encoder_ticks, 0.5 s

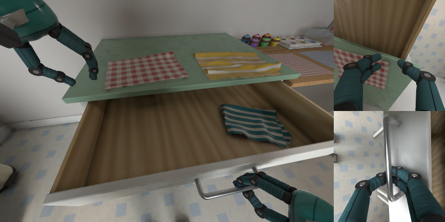R joints 19 69 -94 130 -46 -52 117, 203 -207 709, 63 34 -70, 74 1 67, 0, tips 0 -4 144, 12 2 145, -12 1 145. L joints 102 62 -107 113 87 -47 -5, 450 154 902, 18 -17 -97, -22 96 -20, 35, tips 0 27 146, 12 -26 147, -12 -26 147. Torso joints 488. Base. Head -9 49. Camera 186 -12 1042, 65 -10 -75, -15 -99 0
2260,2837,981,3527,1524,1454,3375,0,0,-4,144,12,2,145,-12,1,145,3205,2752,826,3329,3042,1509,1992,35,0,27,146,12,-26,147,-12,-26,147,488,0,0,2048,1949,2601

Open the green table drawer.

2238,2838,975,3538,1503,1445,3372,0,0,9,137,12,-7,140,-12,-7,141,3205,2753,826,3330,3041,1509,1992,35,0,27,146,12,-26,147,-12,-25,147,488,0,0,2048,1950,2600
